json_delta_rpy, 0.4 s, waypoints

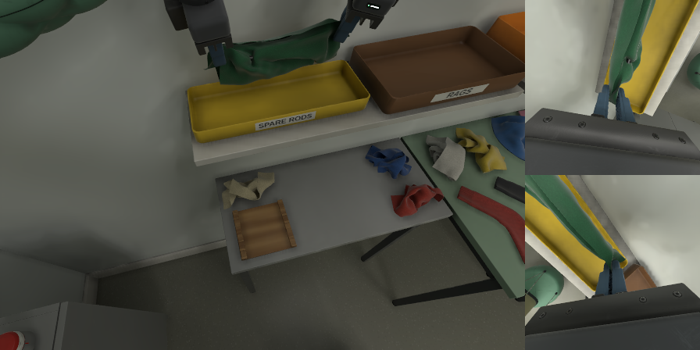R 817 -11 510, 38 7 -92, 87 -37 33, 2. L 810 209 510, 36 -6 -93, -93 -6 -36, 13. Base. Camera 417 211 748, 52 -9 -85, -21 -98 -3

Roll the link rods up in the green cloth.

{"right": {"position": {"x": 9.1, "y": 6.7, "z": -14.6}, "rotation": {"roll": 0.2, "pitch": 0.5, "yaw": 0.0}, "grip": 0.01}, "left": {"position": {"x": 8.0, "y": 6.5, "z": -15.2}, "rotation": {"roll": -0.5, "pitch": 1.0, "yaw": 0.0}, "grip": 0.06}, "base": {"forward": -0.1, "left": 0.0, "turn_left": 0.0}}
